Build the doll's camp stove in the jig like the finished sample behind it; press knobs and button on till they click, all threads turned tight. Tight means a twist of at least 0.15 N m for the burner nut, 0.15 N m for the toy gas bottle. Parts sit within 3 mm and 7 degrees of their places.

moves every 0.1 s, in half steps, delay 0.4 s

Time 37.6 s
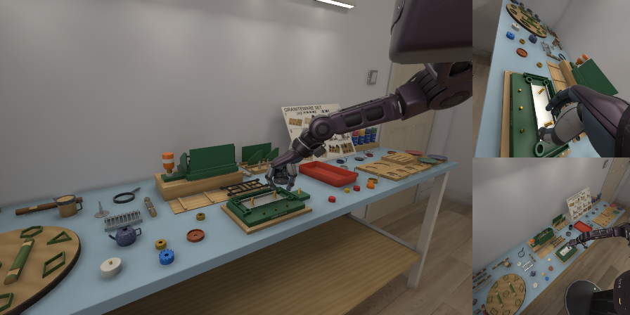C517 R535569405500600500401500515031t513517604i520561605m505562605r491534555l482533550e613491387

R524486493498442501500
R522490493498452501500
R515494494500466500500
R508496497500482500500
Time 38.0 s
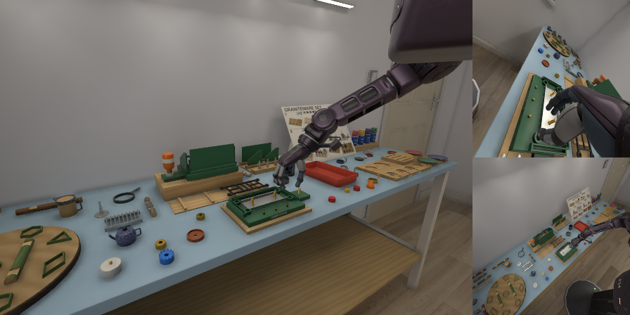C517 R540567405501600500402501481032t513517604i520562605m505562605r491534555l482533550e612484392

hold
hold
hold
B498497500
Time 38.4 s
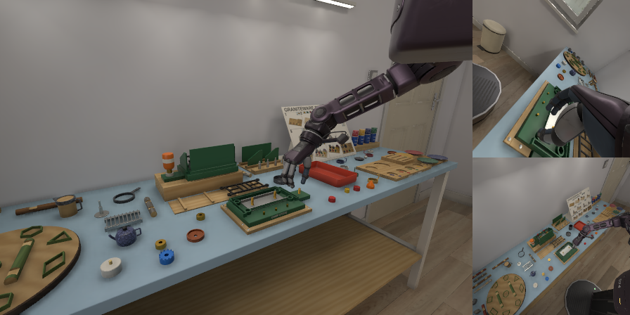C517 R545565404500600500413500451032t513517604i520562605m505562605r491534555l482533550e612485392

B493487500
B487474500
B480462500
B476454500
